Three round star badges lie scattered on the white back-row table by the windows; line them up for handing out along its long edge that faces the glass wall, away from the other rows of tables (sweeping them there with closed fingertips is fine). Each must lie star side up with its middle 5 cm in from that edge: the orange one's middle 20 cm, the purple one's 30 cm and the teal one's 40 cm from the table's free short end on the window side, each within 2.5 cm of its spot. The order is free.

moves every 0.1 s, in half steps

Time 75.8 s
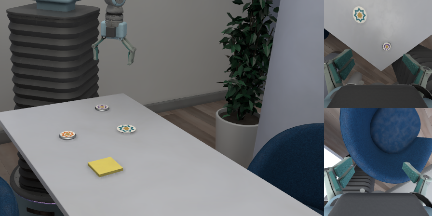C522 R316611557500600500401500516120e325550616 L465598595500600500401500516120e487491620

hold
hold
L505498492496502500500
L510494479492502503500
L519490466486504504500
L530488454479506504500
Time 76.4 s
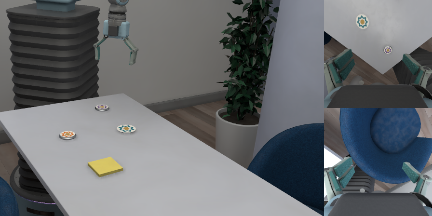C522 R316611557500600500401500516120e325550616 L467597591498600495402499517120e491492623

L539484446473506503500
L549482435469506503500
L558482432465508501500
L565482432463506498500
L573486432461504494500
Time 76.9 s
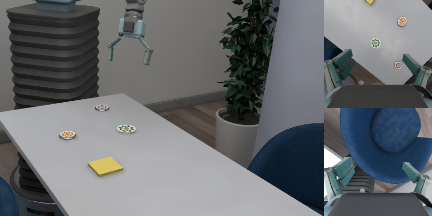C522 R316611557500600500401500516120e325550616 L482592573495593465403503524120e505504638

L576496437460502493500
L576508444461498492500e532630565
L569522448466496491500e514646558
L553538454470496491500
L533556455475496490500
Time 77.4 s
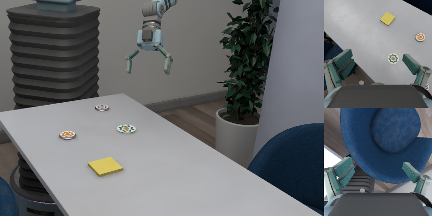C522 R316611557500600500401500516120e325550616 L499597560500580440404516521120e511536652

L510570456481496489500
L481580455486496490500
L449582454492500491500
L418582453496506493500
L390574452501510494500
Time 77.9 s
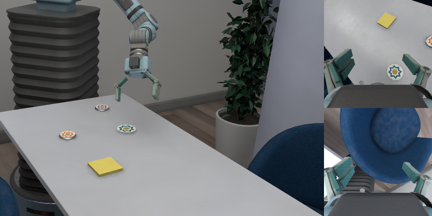C522 R316611557500600500401500516120e325550616 L488618548503575434405523523120e491572647

L370560450504514495500
L353546452505518497500
L346532456505520497500
L350516463504522495500
L359504469502524496500
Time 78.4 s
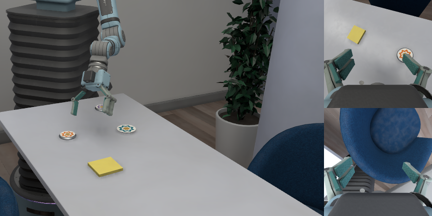C522 R316611557500600500401500516120e325550616 L451628536495578438412526540120e460584633

L372496475502522499500
L393490481502520499500
L419488488502516499500
L448492493502510499500
L473494496
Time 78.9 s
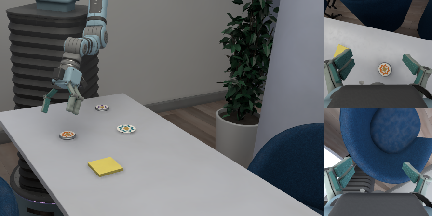C522 R316611557500600500401500516120e325550616 L429626532488579440419527552120e443583626

hold
hold
hold
hold
L500510504500502500460
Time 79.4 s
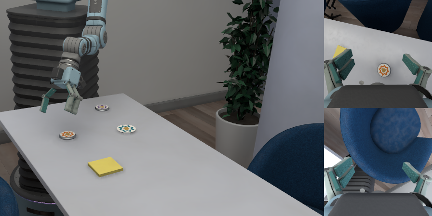C522 R316611557500600500401500516120e325550616 L429626532488579440419526552120e442583626

L501524509500502500460
L500538514500500500460
L500546519500498500460
L501546516500500500460
L501538513500500500460
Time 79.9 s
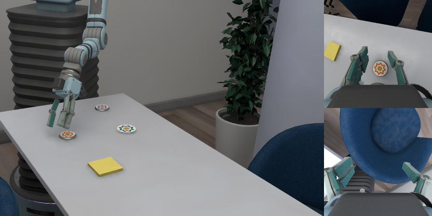C522 R316611557500600500401500516120e325550616 L429637535487579440419526552044e442585629

L501524509502500499460
L500512504502500499466
hold
L500500500
hold
hold
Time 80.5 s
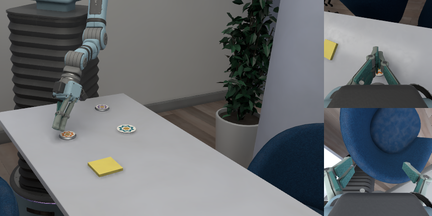C522 R316611557500600500401500516120e325550616 L429639536488580441419526552000e442585630

L500506504
L503518508
L503524508
L503522505
L503516505
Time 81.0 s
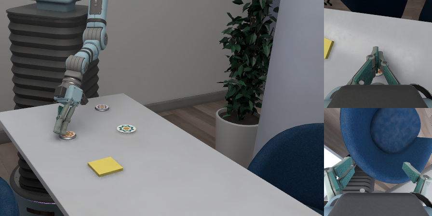C522 R316611557500600500401500516120e325550616 L429643537488580441419526552000e442586630

L505512508
L515510519502498499500
L523510533504498500500
L536510546506498498500
L548510560508500497500
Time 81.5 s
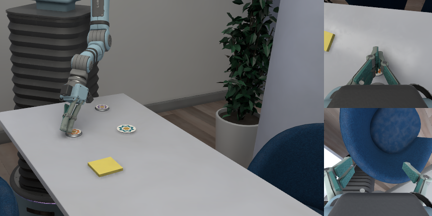C522 R315611557500600500401500516120e325550616 L434643545489580441419527552000e446589636

L557510570509500499500
L561510577511498498500
L564510580511498498500
L566510584511498498500
L566510584511498498500
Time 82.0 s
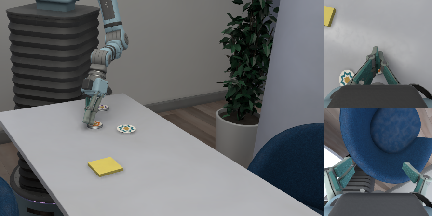C522 R315611557500600500401500516120e325550616 L450643565490583445418525552000e461591654

L567510585512498497500
L566510584514498496500
L566512584513498494500
L565512582515498493500
L566510584516498495500
